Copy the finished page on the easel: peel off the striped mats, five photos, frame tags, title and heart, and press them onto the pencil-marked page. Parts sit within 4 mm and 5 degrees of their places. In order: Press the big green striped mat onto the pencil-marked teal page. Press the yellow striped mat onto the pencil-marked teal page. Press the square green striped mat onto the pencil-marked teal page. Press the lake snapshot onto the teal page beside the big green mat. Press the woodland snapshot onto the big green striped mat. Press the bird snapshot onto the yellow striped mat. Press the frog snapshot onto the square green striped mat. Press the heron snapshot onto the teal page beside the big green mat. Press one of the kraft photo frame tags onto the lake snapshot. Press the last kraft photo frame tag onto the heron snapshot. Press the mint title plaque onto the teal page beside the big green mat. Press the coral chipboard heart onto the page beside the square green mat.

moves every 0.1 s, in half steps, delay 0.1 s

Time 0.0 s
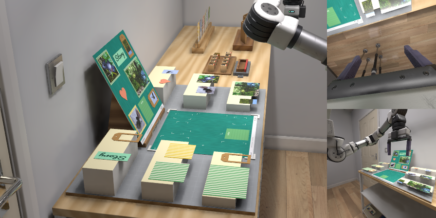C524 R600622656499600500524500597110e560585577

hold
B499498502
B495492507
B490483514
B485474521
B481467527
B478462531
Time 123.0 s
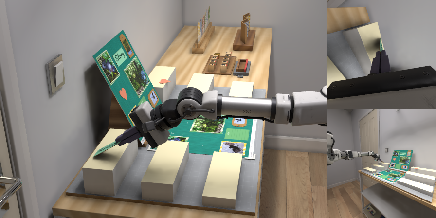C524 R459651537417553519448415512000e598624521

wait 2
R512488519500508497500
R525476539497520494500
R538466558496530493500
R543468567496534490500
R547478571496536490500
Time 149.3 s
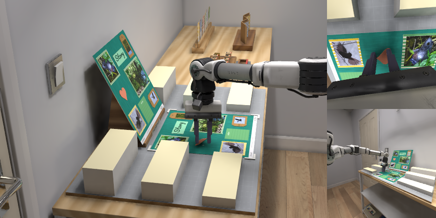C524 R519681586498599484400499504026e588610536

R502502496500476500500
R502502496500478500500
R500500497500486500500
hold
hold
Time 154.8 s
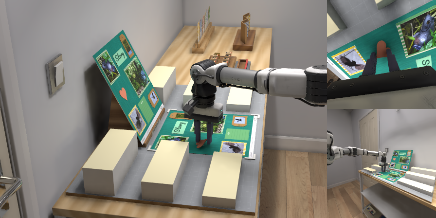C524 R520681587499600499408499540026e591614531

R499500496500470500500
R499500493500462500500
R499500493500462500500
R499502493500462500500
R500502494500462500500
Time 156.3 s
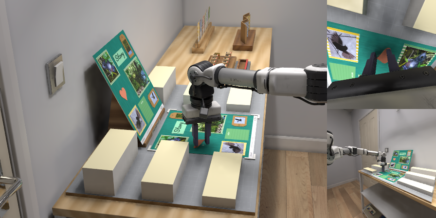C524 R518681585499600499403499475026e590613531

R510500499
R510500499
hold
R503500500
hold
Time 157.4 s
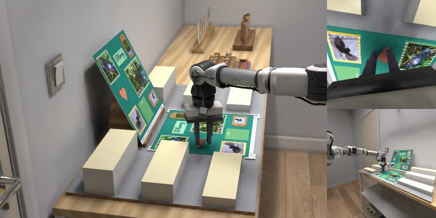C524 R519681585499600499401499486026e591613531

R498500504
R503500503
R506500500
R509500497
R510500499500502500500
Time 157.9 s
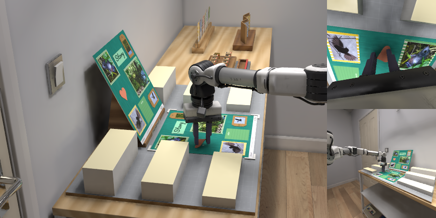C524 R519681586499600499401499486026e591613530

R506500500500516500500
R500500503500532500500
R498500504500542500500
R500500506500540500500
R500500503500526500500
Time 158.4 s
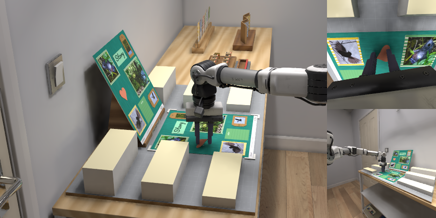C524 R520681586499600499400499508026e591613530

hold
hold
hold
R500502500
R500506500
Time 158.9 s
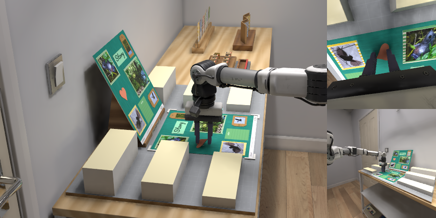C524 R520681587499600499401499516026e591614530

R500508500
R500506500
R500504500
R500504500500502500500
R503504500500506500500
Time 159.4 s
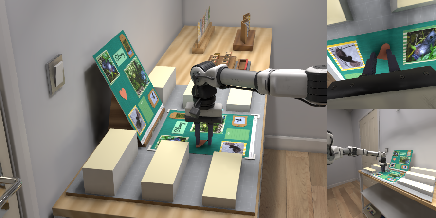C524 R520682587499600499401499516026e591614530

R504504502499512499500
R506504500499514499500
R506502500500512500500
R504502502500508500500
hold
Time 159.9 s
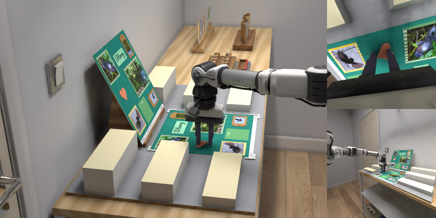C524 R521683586498600499403499524026e591614530

hold
hold
R501494499
R500490500
R500490500
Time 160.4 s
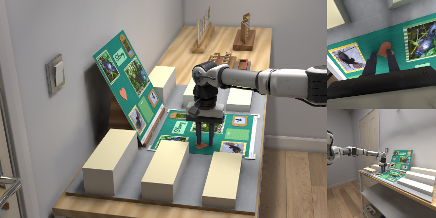C524 R521682587499600499403499525026e591613530

hold
hold
hold
R499500499500510500527
R497500500500522500500
R494502500500532500500
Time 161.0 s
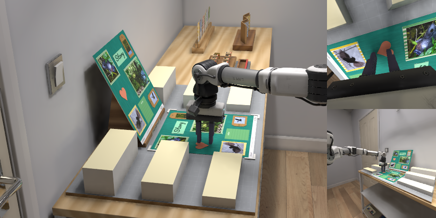C524 R521681587499600499404499529026e591613530

R496502501500536500500
R494500500500538500500
R494500500500538500500
R494500500500540500500
R496500501500540500500
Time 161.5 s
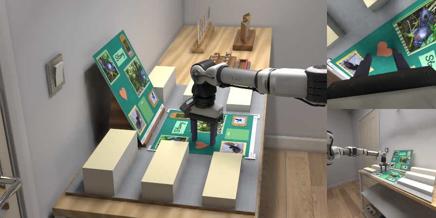C524 R520681587499600499418499558053e591614530

R496500501500538500500
R496500501500538500500
R496500501500538500500
R496500501500540500500
R496500501500540500500
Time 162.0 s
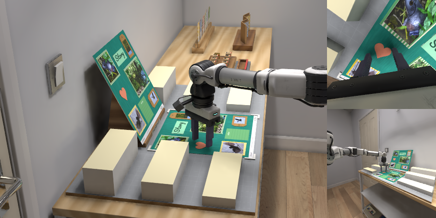C524 R519681587499600499442500582053e590615531

R494500500500538497500
R494500500500538497500
R496500501500538500500
R496500501500540500500
R496500501500538500500
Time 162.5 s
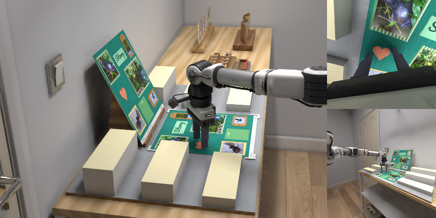C524 R517681587499600500473500596053e589615532

R496502501500538500500
R496502498500538500500
R496504498500532500500
R497506500500524500500
hold
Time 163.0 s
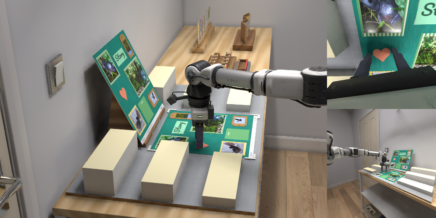C524 R516682587499600500504500600053e589616533

R500502500500504500500
hold
hold
R500502500500502500500
R500506500
R500510500501502501500
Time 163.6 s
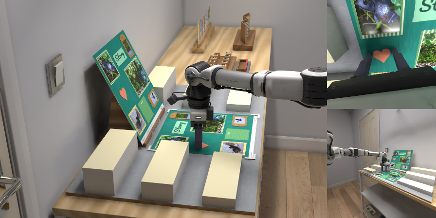C524 R516683587499600500509500600053e589617533

R500510500
hold
R500502500
R500502500500500500493
hold
hold
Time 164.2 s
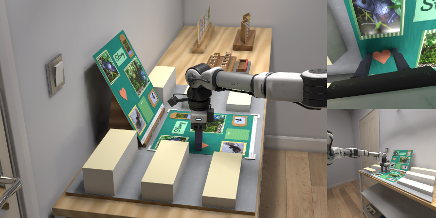C524 R516684587499600500509500600051e589617533

hold
R500502500500500500493
R500502500
hold
hold
R500502500501500499493
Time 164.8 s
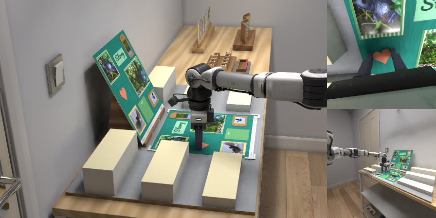C524 R516684587499600500509500600045e589617533

hold
hold
R500502500500504500506
R501502501500510500500
R501504504500516500500
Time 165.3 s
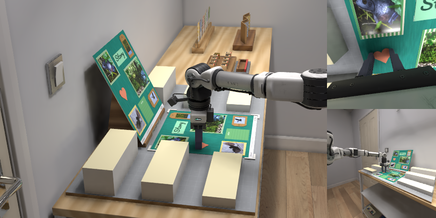C524 R516684587499600500512500599038e589617533

R501504504500516500500
R501504501500510500496
hold
hold
R500500500500500500500
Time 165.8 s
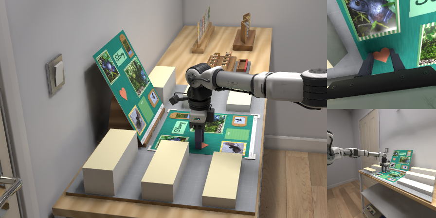C524 R517684587499600500519500598041e589617533

hold
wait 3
R499496499
R499492499500498500515
R497492497500488500500
R496496498500476500500
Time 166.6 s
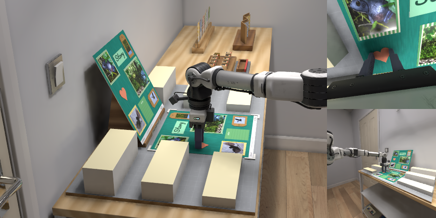C524 R517683587499600500518500598037e589617533

R497498500500470500500
R497500500500470500500
R500504500500480500500
R500508500
R500512500
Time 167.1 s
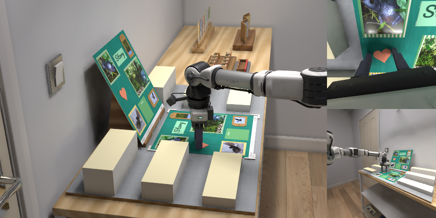C524 R516683587499600500497500600052e589617533

R500512500
hold
R500506500500500500497
hold
hold
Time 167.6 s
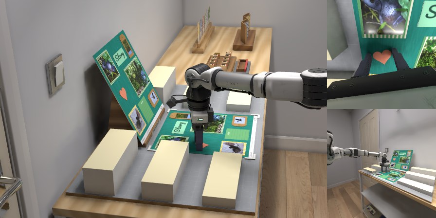C524 R516684587499600500497500600052e589617533

hold
R500506500500500500497
hold
R500506500500502500497
hold
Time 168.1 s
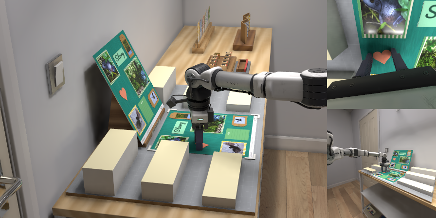C524 R516684587499600500497500600046e589617533

R500506500500500500497
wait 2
R501506501500506500500
R501506501500512500500
R503506503500518500500
R504506504500520500500
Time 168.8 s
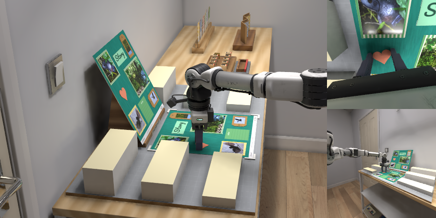C524 R516684587499600500503500600045e589617533

R504506504501522499500
R504506507501522499500
R503506506500520500500
R504506507500516500500
hold
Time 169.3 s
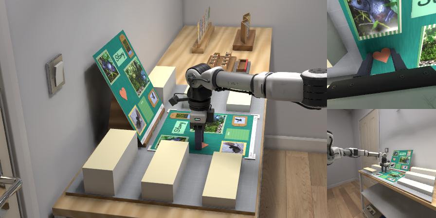C524 R517684588499600500520501598042e589617533

R503506503501504499508
hold
hold
hold
R501504499
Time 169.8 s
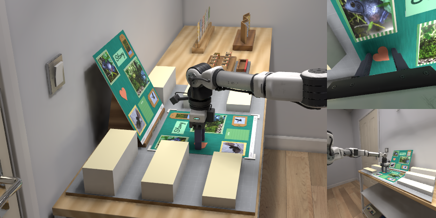C524 R517684588499600500522500597050e589617533

R500496500
R500488497
R499486499
hold
hold
hold
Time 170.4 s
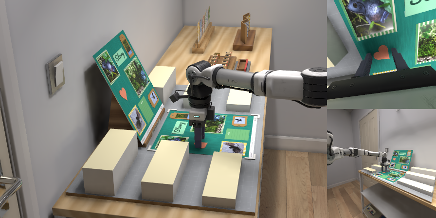C524 R517682588499600500522500598050e589616533

R500498500
R500496500500498500500
R500498500500488500500
R500500500500478500500
R500500500500468500500
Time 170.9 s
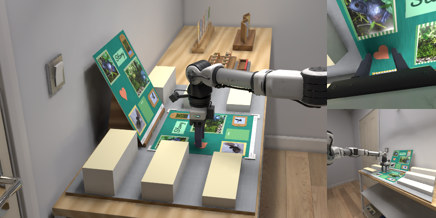C524 R517682588499600500515500599050e589616533

R500500500500464500500
R500500500500460500500
R500502500500460500500
R500500500500460500500
R501500499500460500500
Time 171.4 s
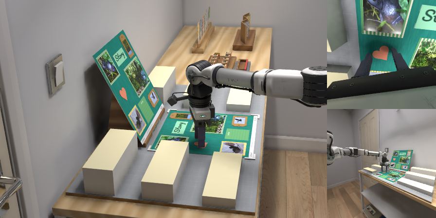C524 R517682588499600500481500598050e589616533

R501500499499460501500
R500502500499460501500
R500502500500460500500
R500500500500460500500
R501500499500460500500
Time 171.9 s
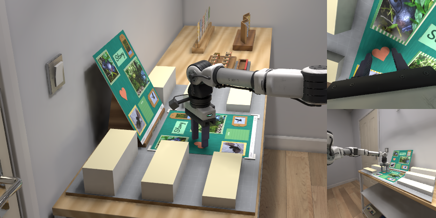C524 R517682588499600500449500586050e589615533

R503500500500460500500
R503502500500460500500
R500500500500460500500
R500500500500460500500
R500500500500460500500
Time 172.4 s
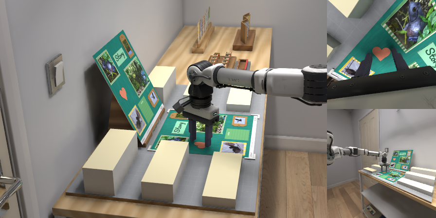C524 R517682588499600499422499563050e589614533

R503502500500460500500
R503500500500460500500
R503500500500460500500
R500500500500460500500
R500502500500460500500
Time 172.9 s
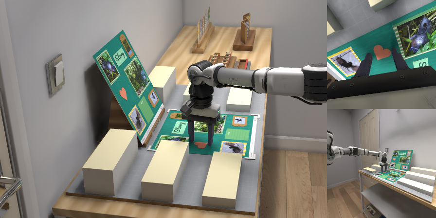C524 R518682588499600499405499532050e589614533

R501500501500460500500
R503500500500460500500
R503500500500460500500
R503502500500460500500
R501502501500462500500
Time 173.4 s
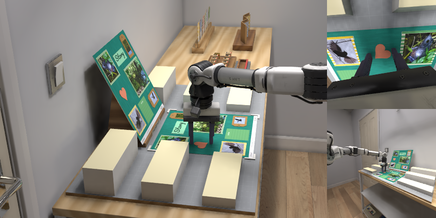C524 R518682588499600499400499497050e589613533

R500500500500462500500
R500500500500460500500
R500500500500460500500
R501500501500462500500
R501500501500468500500
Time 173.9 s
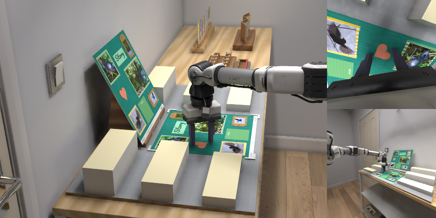C524 R519682588499600499407499464050e589612533

R503500500500474500500
hold
R500500500500494500500
hold
hold
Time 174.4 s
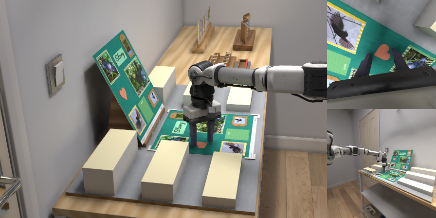C524 R519682588500600499412499453050e589612533

hold
R501504499500502500500
R501508499
R500508497501502501500
R499506499
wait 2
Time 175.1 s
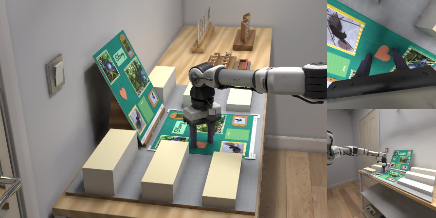C524 R519684588499600500411499454050e590613532

R501500501500500500493
hold
hold
hold
R497500500
R494500497
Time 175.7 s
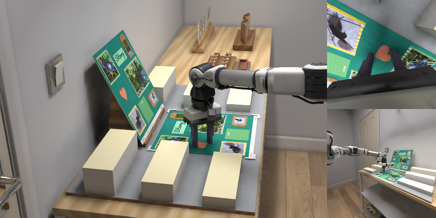C524 R519684588499600500411499454043e590613532

R492502497500504500500
R493502496500510500500
R496502498500518500500
R499500499500522500500
R500500500500526500500
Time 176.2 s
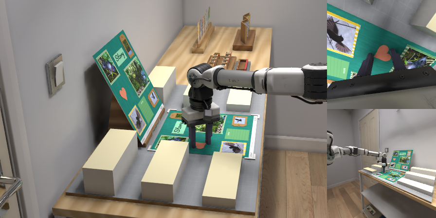C524 R518684587499600500407499463043e589613533

R500500500499526501500
R500500500499528501497
R500502500499528499509
R500502500500528497500
R501502501501526499500
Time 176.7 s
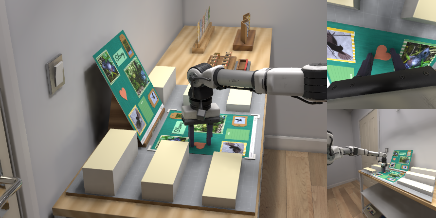C524 R517684587499600499401499486040e589613533

R500504500500526500500
R499504501500528500500
R499502501499528499500
R500502503500528500500
R501504501500526500500
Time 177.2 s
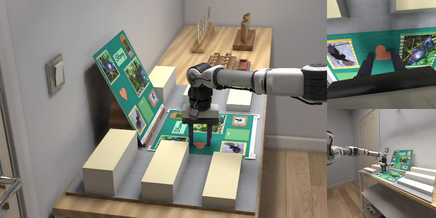C524 R517684587499600499401499510043e589614533

R503504500500520500500
R504502499499514499500
R510502499
R514504498
R511504498
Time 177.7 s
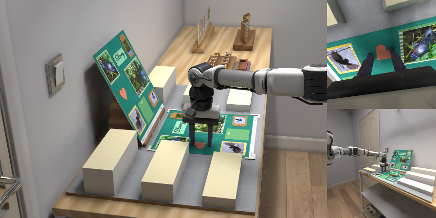C524 R519684587499600499402499521043e590614532

hold
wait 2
R501498499
R501492499500500497506
R493492501501508499500
R486496505500516500500
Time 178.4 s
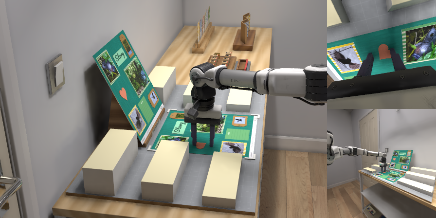C524 R519683587500600499402500521043e590613532

R481500506500520500500
R483500505500520500500
R489504502
R496508501500506500500
R500510500
